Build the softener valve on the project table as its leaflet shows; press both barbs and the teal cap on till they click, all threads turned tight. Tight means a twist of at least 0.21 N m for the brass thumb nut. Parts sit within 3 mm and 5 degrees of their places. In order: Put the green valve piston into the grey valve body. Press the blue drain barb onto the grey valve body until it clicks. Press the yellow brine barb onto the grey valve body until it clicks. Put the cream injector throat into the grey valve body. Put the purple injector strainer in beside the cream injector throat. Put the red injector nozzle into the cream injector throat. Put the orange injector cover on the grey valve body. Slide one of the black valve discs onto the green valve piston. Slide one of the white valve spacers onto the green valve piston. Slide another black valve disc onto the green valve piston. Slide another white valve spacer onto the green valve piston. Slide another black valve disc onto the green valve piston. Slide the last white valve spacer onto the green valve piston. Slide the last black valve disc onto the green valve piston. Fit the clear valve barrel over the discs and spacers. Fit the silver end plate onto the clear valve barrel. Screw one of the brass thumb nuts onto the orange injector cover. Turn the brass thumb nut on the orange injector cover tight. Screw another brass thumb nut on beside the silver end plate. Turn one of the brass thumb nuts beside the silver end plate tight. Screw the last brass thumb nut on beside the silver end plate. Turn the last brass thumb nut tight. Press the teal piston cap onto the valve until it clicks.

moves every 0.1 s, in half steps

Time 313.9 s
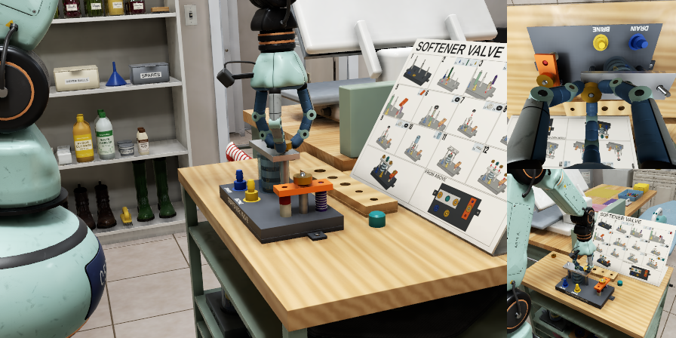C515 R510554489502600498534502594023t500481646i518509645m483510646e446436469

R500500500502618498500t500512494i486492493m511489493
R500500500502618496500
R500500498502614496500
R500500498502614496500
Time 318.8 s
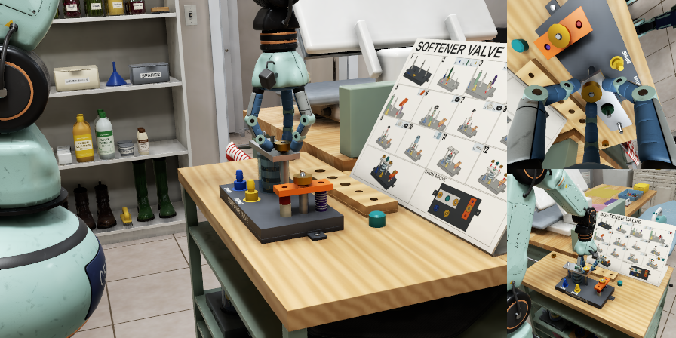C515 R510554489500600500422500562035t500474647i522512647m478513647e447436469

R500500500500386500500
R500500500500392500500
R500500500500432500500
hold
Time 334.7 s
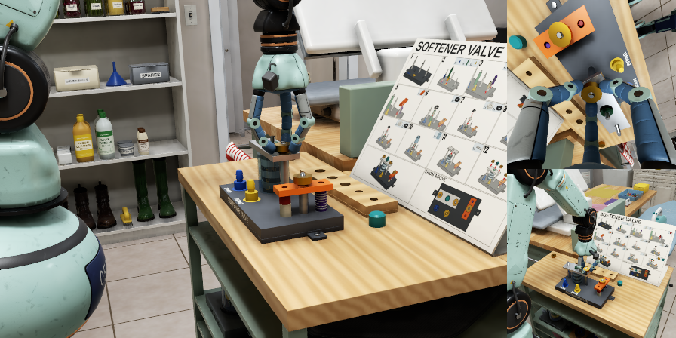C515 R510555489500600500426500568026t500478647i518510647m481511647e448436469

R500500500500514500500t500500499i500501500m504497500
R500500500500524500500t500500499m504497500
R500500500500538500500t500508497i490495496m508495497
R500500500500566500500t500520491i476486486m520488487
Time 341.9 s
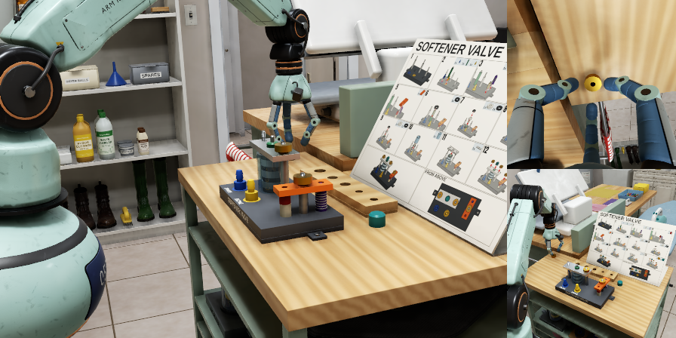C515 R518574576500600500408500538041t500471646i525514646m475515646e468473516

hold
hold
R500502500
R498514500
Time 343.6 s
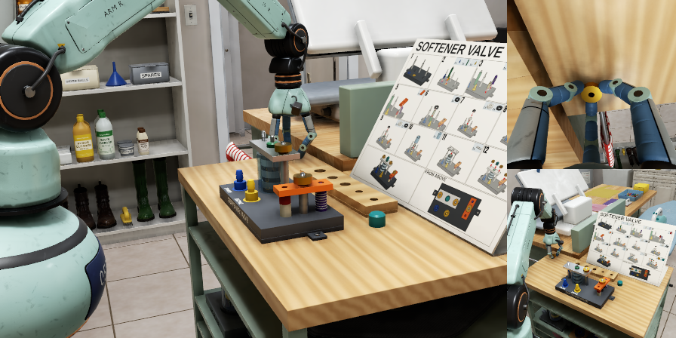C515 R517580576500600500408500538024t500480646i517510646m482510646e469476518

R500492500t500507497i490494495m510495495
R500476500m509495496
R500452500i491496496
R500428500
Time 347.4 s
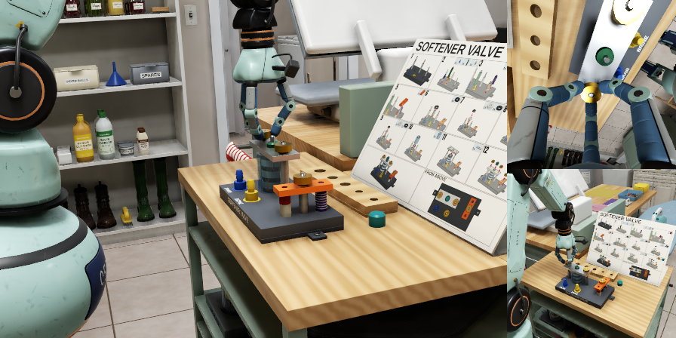C515 R502554514501600500401501487024t500480646i517509646m482510646e446436476

R500500500t500508496i490494495m510494495
Ri489494494m511494494
Rt500509496i489494495
hold
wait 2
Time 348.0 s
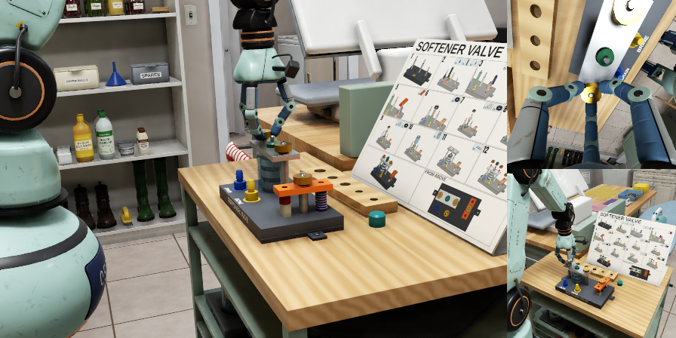C515 R502554514501600500401501487023t500480645i517509646m483510645e446437476

R498500500500516500500t500507497i491495496m509494496
R498500500500538500500t500506497i491496496m508495496
R498500500502572500500
R500500500502604500500t500507497
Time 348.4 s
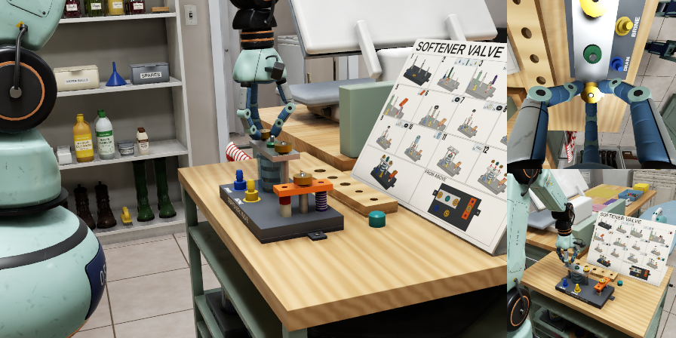C515 R502554513501600500404501527024t500480645i517509646m482510645e446436476

R500500500500614500500t500508497m509494496
R500500500500618500500t500509497i489495495m511493495
R500500500502618498500t500510496i487494494m513492494
R500500500502620498500t500511495i486494493m513492493
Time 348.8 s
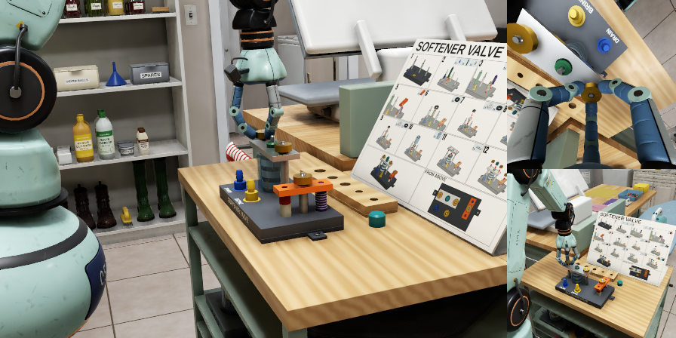C515 R502554514501600500460501591023t500480645i517509646m483510646e446436476

R500500500502618500500
R500500500502618500500m513491493
R500500500500620500500
R500500500500620500500
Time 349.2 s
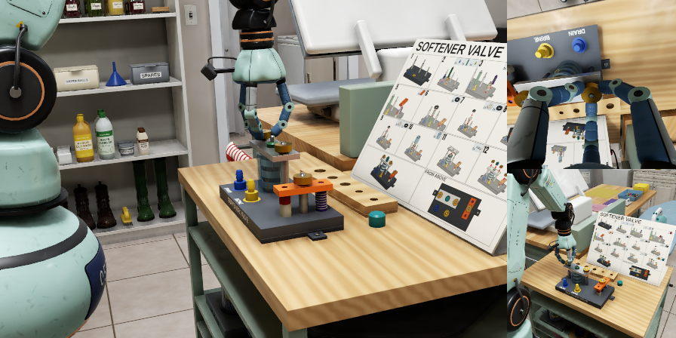C515 R502554514501600500536500593023t500481645i517509645m483510646e446436476

R500500500502618500500
R500500500502618500500
R500500498502618500500
R500500498500616500500
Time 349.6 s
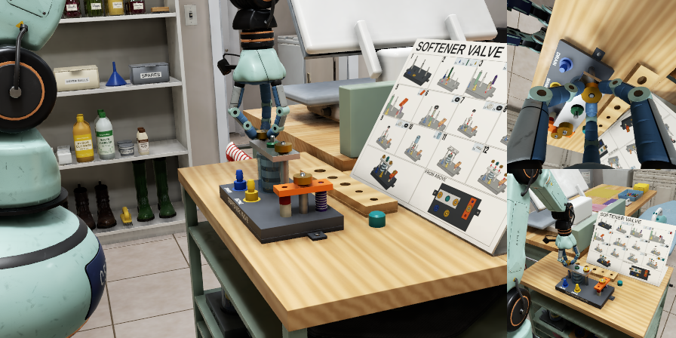C515 R502554514501600500598499520023t500481645i517509646m483510646e446436476

R500500498500616500500
R500500498502618498500
R500500498502620498500
R498500498500618500500
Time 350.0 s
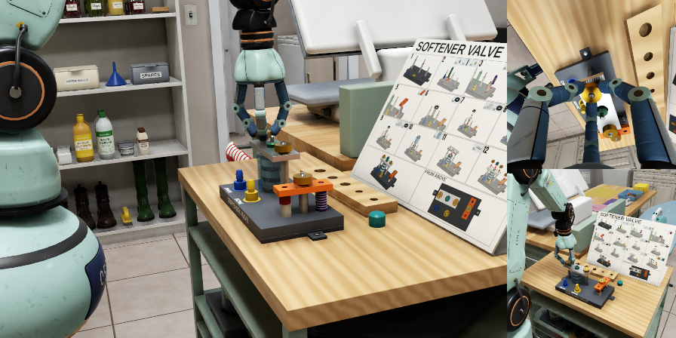C515 R502554514501600500577499436023t500481645i517509646m483510646e446436476

R498500498500618500500
R498500498502618500500
R498500498502618500500
R498500498500616500500
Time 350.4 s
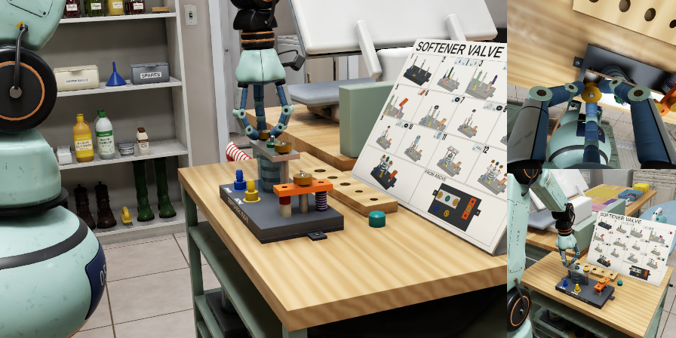C515 R502554514501600500499500400023t500481645i517509646m483510645e446437476

R498500498500618500500
R498500500500612500500
R498500500500568500500
R498500500500524498500
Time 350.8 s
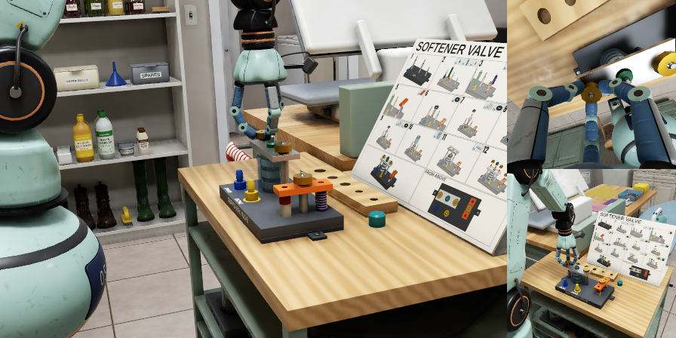C515 R502554514501600500440500420023t500481645i517509645m483510645e446437476

hold
R498500500500500500500t500510496i485495493
Rt500508497i488496495m509493495
R498498500500498502500t500503499i496499499m503498499
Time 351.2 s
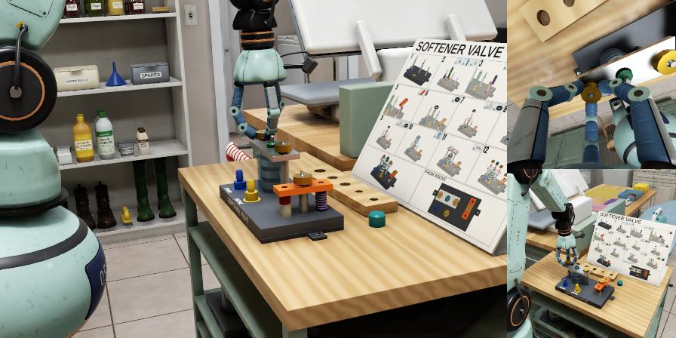C515 R502554514501600500439501421023t500480646i517509646m483510646e446437476

Rt500499500i501500500m499501500
R500498500500494502500t500497500i503501500m497502500
R500500500500484500500
R500500500500448500500m499501500
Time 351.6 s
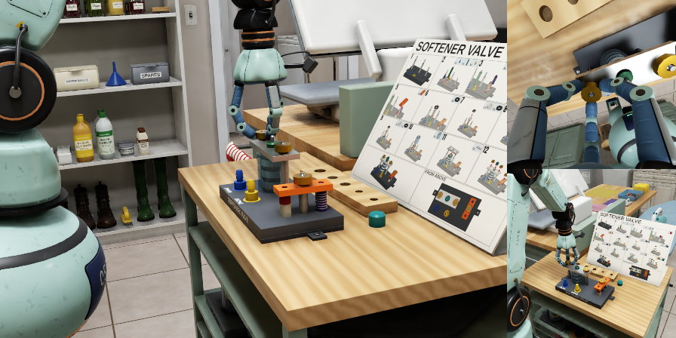C515 R502554514500600500449500414029t500477646i520510646m480511646e446437476

R498500500500408500500
R500500500500390500500i501501500
R500500500500384500500t500499500i501502500m499501500
R500500500500384500500
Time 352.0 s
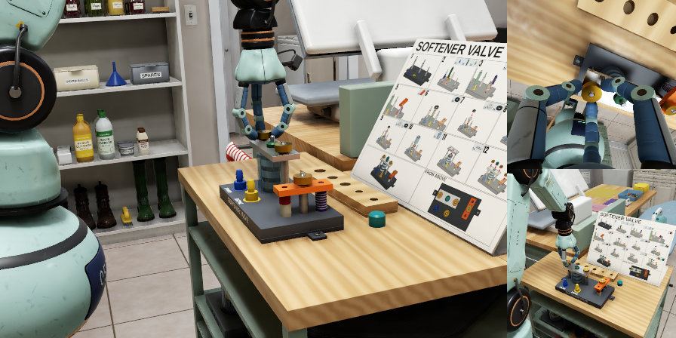C515 R502554514501600500528500404031t500476646i521511646m480512646e446437476

R500500500500384500500t500498501m498501501
R500500500500384500500i501501501
R500500500500386500500
R500500500500386500500
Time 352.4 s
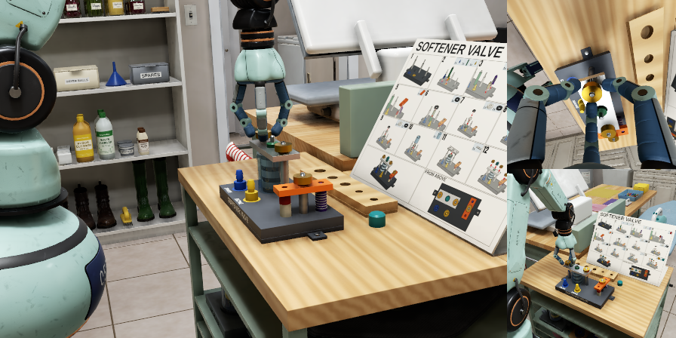C515 R502554514501600500591500459034t500475647i522512647m478513647e446436476

R500500500500384500500
R500500500498384500500
R500500500498386500500
R500500502500386502500
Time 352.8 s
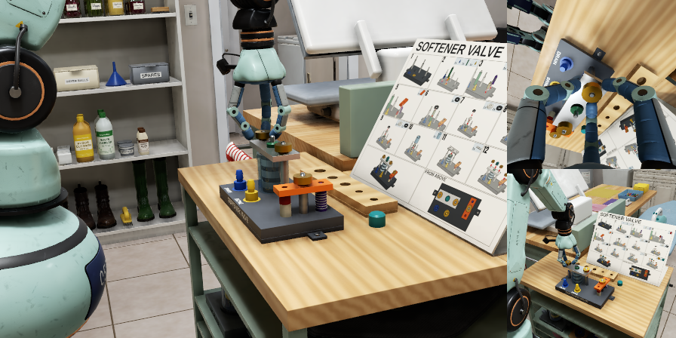C515 R502554514501600500595499532035t500475647i522512647m478513647e446436476

R500500500500382502500
R500500500500384500500
R500500500500388500500
R500500500500384500500
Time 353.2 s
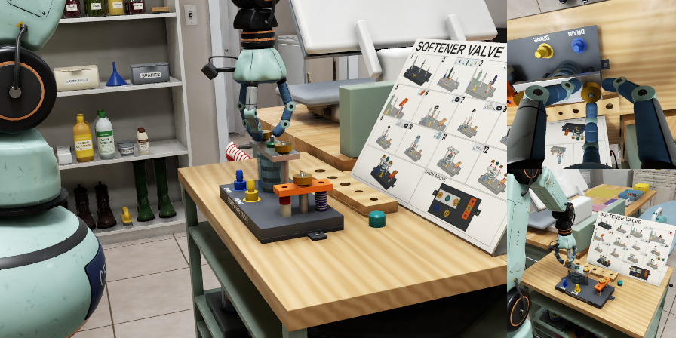C515 R502554514500600500536500593035t500475647i522512647m478513647e446437476

R500500500500386500500
R500500500500384500500
R500500500500382500500
R500500500500386500500
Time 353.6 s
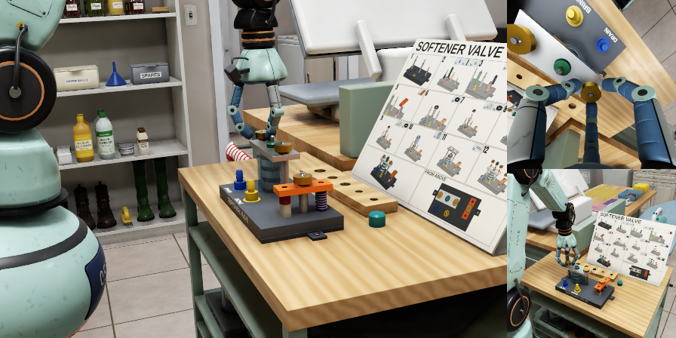C515 R502554514500600500442500582035t500475647i522512647m478513647e446437476

R500500500500386498500
R500500500500386498500
R500500500500386500500
R500500500500384500500
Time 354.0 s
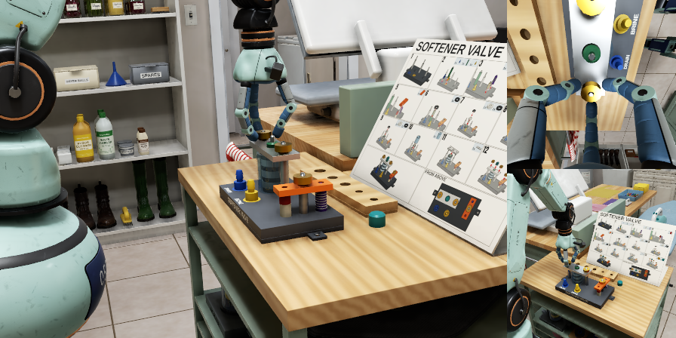C515 R502554514500600500401500510035t500475647i522512647m478513647e446437476

R500500500500392500500
R500500500500430500500
hold
hold
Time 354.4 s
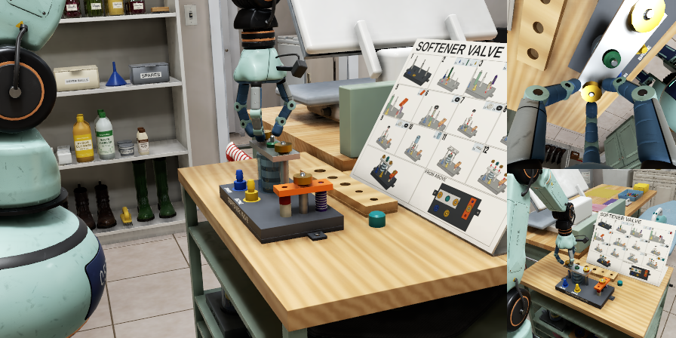C515 R502554514500600500405500469035t500475647i522512647m478513647e446437476

hold
R500500500500502500500t500505500i495497500m504497500
R500500500500506500500
R500500500500514500500t500505500i495497500m505497500
R500500500500528500500t500501500m503499500
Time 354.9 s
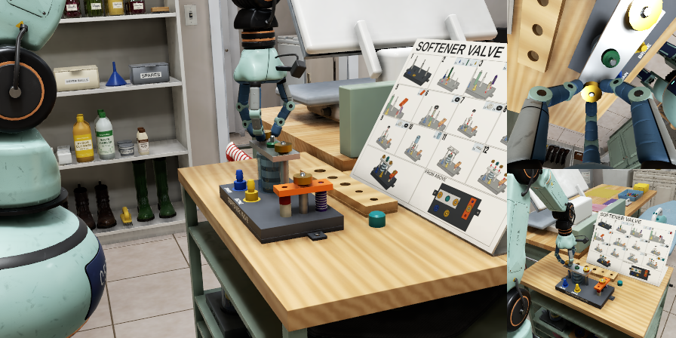C515 R502554514500600500403500474027t500478647i519510647m482510647e446437476

R500500500500562500500t500505498i494497497m505497498
R500500500500596500500t500509496i488494494m510494495
R500500500500610500500t500513494i483493491m514490491
R500500500500614500500i482493491m515490491
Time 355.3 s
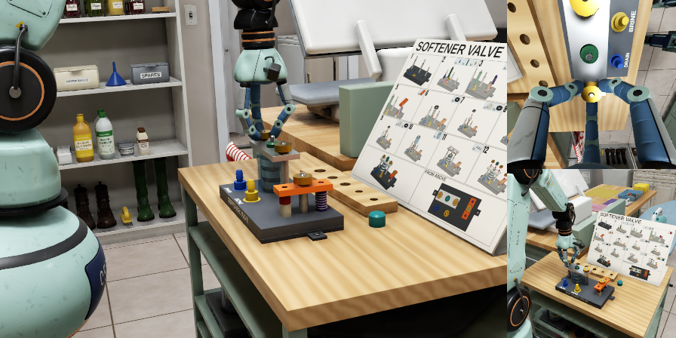C515 R502554514500600500407500537023t500480646i518508646m483510646e446437476

R500500500500612500500
R500498500500614500500i483494492m514490492
R500498500500614500500
R500500500500616500500
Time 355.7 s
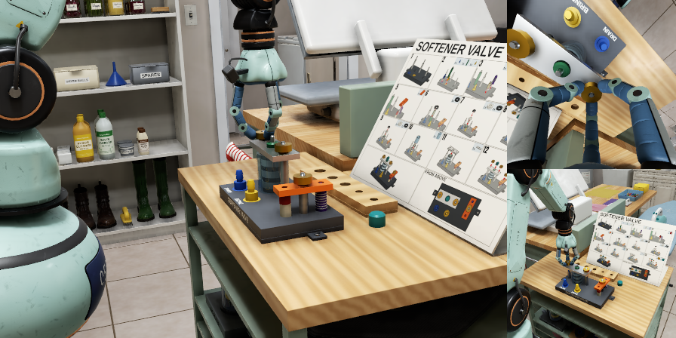C515 R502554514500600500456500590023t500480646i518508646m483510646e446437476

R500500500500616500500
R500498500500616500500
R500498500500612500500
R500500500502614500500
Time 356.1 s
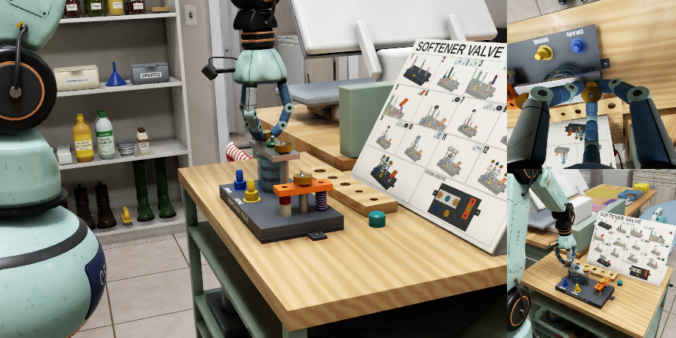C515 R502554514500600500549500587023t500480646i518508646m483510646e446437476

R500500500502614500500i483495492
R500498500500614500500
R500498500500616500500
R500500500500614500500
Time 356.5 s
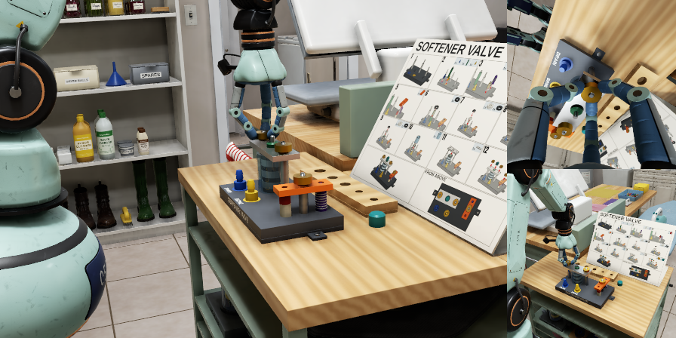C515 R502554514500600500595500531023t500480646i517509646m483510646e446437476

R500500500500616500500
R500498500500614500500
R500498500502616500500
R500500500502612500500
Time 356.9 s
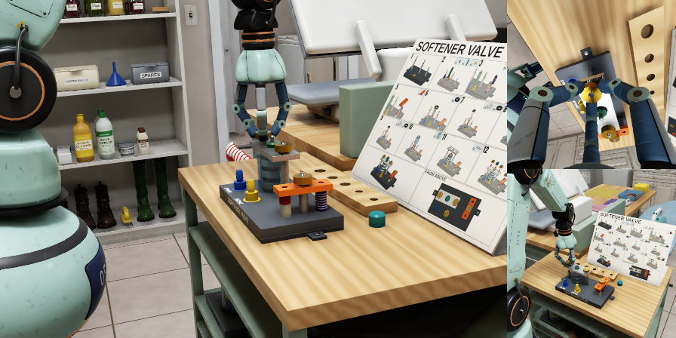C515 R502554514500600500579500439023t500481646i517509646m483510646e447437476

R498500500500614500500i483495492m514489492
R498498500500612500500
R498498500500616500500
R498500500500616500500
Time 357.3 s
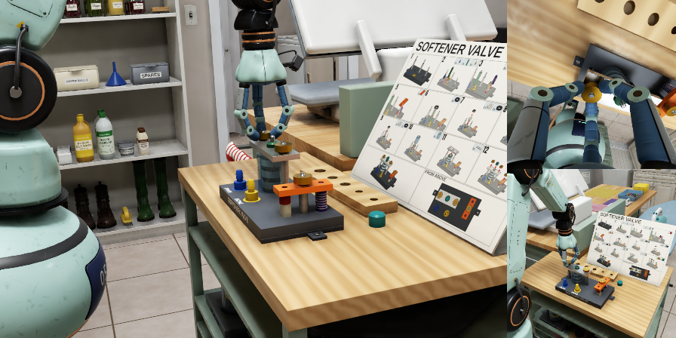C515 R502554514500600500506500400023t500481646i517509646m483510646e446437476

R498500500500616500500
R498498500500606500500
R498498500500568500500
hold
